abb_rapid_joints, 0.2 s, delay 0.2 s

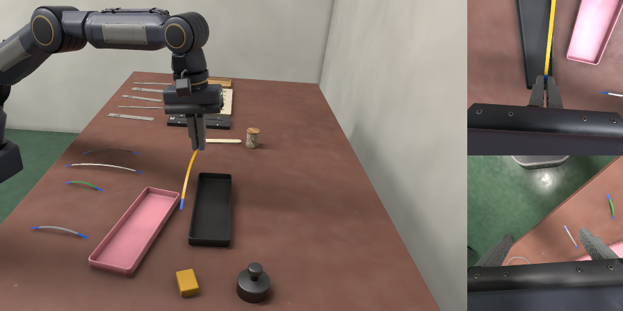R joints -38 32 -3 76 -15 84 39, 446 1 201, 0 0 -100, 0 100 0, 110. L joints 3 56 -17 24 -5 88 106, 676 358 137, 14 3 -99, -86 -48 -14, 4. Torso joints 401. Camera 1149 -183 505, -51 72 -48, 80 60 6
T_ROB_R: MoveAbsJ [-38.3,32.2,-3.0,76.3,-14.7,83.7,38.8], vmax, fine, tool0;
T_ROB_R: g_MoveTo 110.0;
T_ROB_L: MoveAbsJ [3.0,56.2,-17.3,23.9,-5.3,88.3,105.9], vmax, fine, tool0;
T_ROB_L: g_MoveTo 4.3;
Set_torso [401.5];

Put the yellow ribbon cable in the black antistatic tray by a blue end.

T_ROB_L: MoveAbsJ [6.9,58.9,-17.9,17.3,-4.3,87.8,110.0], vmax, fine, tool0;
T_ROB_L: g_MoveTo 4.9;
